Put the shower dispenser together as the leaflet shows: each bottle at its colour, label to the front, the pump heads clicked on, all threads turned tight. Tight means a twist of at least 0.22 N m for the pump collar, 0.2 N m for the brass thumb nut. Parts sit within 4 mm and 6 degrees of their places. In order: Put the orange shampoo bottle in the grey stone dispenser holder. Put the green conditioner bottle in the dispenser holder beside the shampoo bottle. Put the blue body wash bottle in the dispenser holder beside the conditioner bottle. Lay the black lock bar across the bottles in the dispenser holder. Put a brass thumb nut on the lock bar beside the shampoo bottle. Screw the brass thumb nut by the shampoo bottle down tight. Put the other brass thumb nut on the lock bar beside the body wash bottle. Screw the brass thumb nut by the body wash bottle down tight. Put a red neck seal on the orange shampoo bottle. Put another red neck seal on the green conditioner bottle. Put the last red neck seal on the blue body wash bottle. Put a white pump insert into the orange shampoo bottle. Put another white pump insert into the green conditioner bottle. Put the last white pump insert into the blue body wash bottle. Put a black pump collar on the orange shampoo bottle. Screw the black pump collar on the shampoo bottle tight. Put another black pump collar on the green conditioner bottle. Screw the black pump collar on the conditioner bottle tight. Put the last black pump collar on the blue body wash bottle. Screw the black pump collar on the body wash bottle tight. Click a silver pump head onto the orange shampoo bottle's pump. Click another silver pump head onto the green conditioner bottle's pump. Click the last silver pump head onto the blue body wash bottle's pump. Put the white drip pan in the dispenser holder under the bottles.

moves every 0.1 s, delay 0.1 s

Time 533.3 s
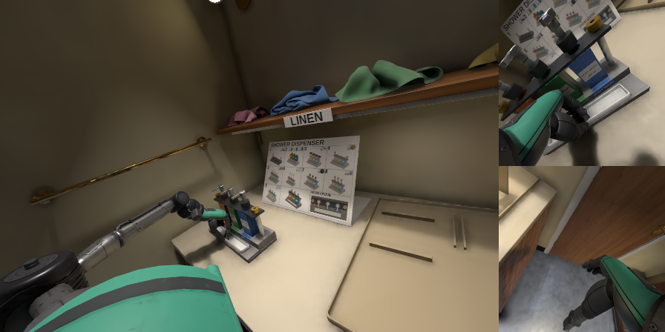C516 R592587208500600500592500540096t515488623i521606624m504606625r487607622l472604602e554583127 L446603400498600498421497439000t515459623i524447625m506447625r490457556l478458551e403545309 E567509

L501501500501500498500
L500503499502500498500
L499505499502500498500
L500505500
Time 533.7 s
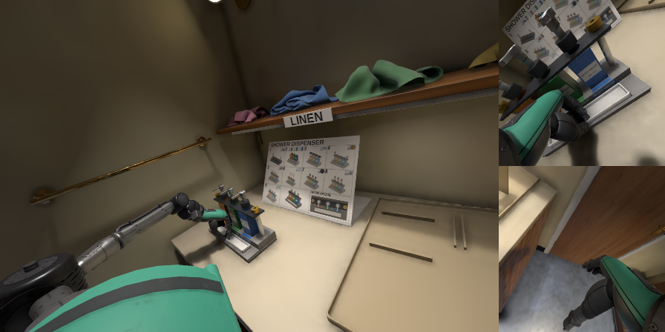C516 R592587208500600500592500540096t515488623i521606624m504606625r487607622l472604602e554583127 L446604400500600500421500438000t515460624i524447625m506447625r490457556l478458551e402546308 E567509

hold
L500500500
hold
hold
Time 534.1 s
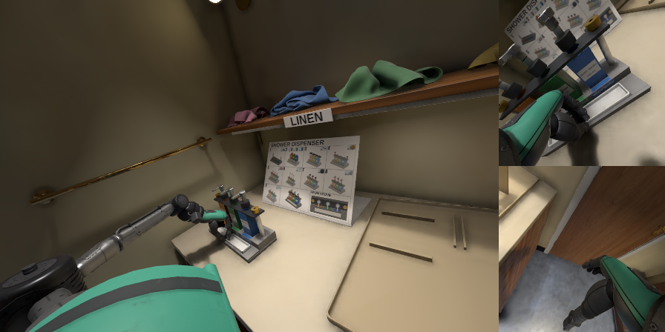C516 R592587208500600500592500540096t515488623i521606624m504606625r487607622l472604602e554583127 L446604400500600500421500438000t515460624i524447625m506447625r490457556l478458551e402547308 E567509

hold
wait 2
Lt501485495i498508497m499507497
Lt500496499i500502499m500502499
Lt500501500i500499500m500499500
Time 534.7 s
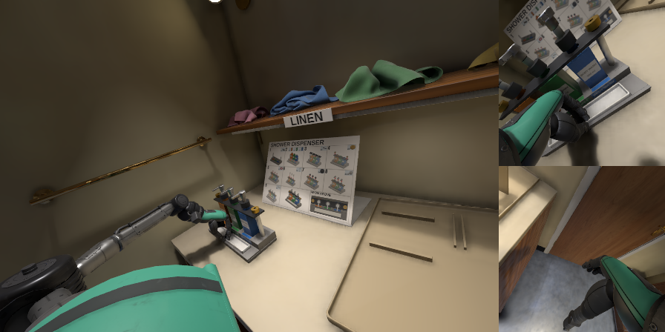C516 R592587208500600500592500540096t515488623i521606624m504606625r487607622l472604602e554583127 L446604400500600500421500439000t515461624i524447625m506447625r490457556l478458551e402547308 E567509

Li500498500m500498500
L500500500t500501500i500498500m500498500
Lt500502500i500497500m500497500
Lt500503499i500496500m500497500
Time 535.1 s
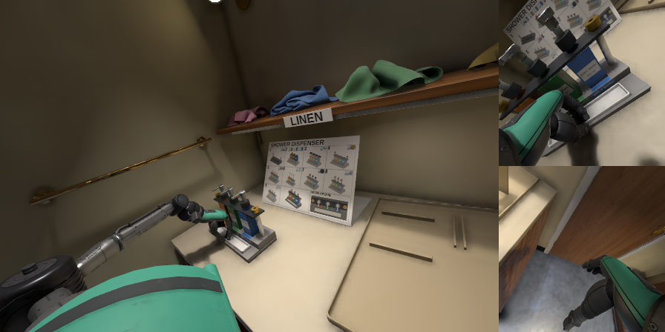C516 R592587208500600500592500540096t515488623i521606624m504606625r487607622l472604602e554583127 L446604400500600500421500439003t515463624i524445625m506445625r490457556l478458551e402546308 E567509

hold
Lt500501500i500497500
Lt500499500
hold
Li500501500
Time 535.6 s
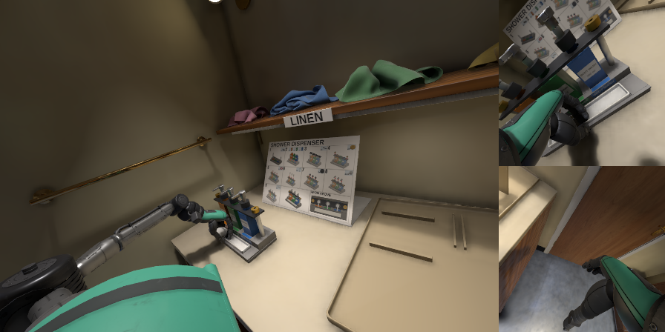C516 R592587208500600500592500540096t515488623i521606624m504606625r487607622l472604602e554583127 L446604400500600500421500439007t515464623i524442625m506443625r490457556l478458551e402546308 E567509

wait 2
L500486498t500505500i500495500m500494500r500502502l500501502
L500472494500498500500t500511501i500489500m500489500r500501504l500501503
L500458484500496500500t500516501i500484500m500484500r500503504l501502506
L501453473499494500500t500518500i500483500m500483500r500501505l500501504
